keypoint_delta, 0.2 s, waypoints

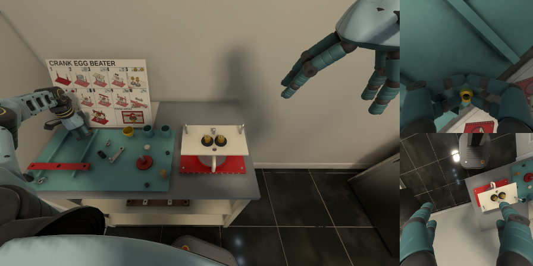R 220 165 222, 0 100 0, -95 0 30, 112, tips 19 -66 131, 19 66 131, -19 66 131, -19 -66 131. L -532 579 453, 0 100 0, -62 0 78, 0, tips 19 7 109, 19 -8 109, -19 -15 109, -19 15 109. Base. Camera 585, 0 78 63, 100 0 0

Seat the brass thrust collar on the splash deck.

R500500500i500500500m500500500 L499500500501501501499501500t500499499i500501499m500502499r500498499 B500500500
